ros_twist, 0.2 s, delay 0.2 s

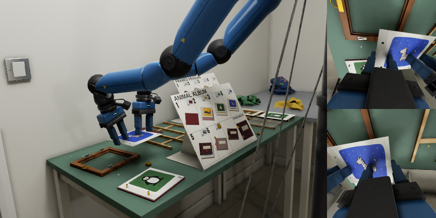R 559 69 111, -3 16 -99, -9 -98 -15, 54. L 572 197 113, -16 -24 -96, -9 -96 25, 34. Base. Camera -102 922 433, 53 -82 -21, -84 -54 -5

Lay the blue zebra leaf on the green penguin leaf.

right_twist: {linear: {x: 0.000, y: 0.000, z: 0.000}, angular: {x: 0.00, y: 0.00, z: 0.00}}
right_gripper: {position: 0.053}
left_twist: {linear: {x: 0.000, y: 0.000, z: 0.000}, angular: {x: 0.00, y: 0.00, z: 0.00}}
left_gripper: {position: 0.033}
cmd_vel: {linear: {x: -0.004, y: 0.016}, angular: {z: 0.04}}
